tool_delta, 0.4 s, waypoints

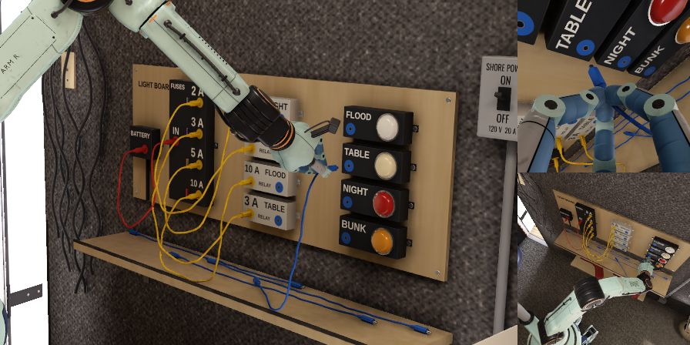R 127 278 1636, 54 47 70, -29 88 -38, 0, tips 0 -5 145, 6 4 145, -5 4 147. Base. Camera 583, 0 18 98, 100 -2 0

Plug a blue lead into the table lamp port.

R501496507500504502539t500528479i468482469m535478463 B500499500
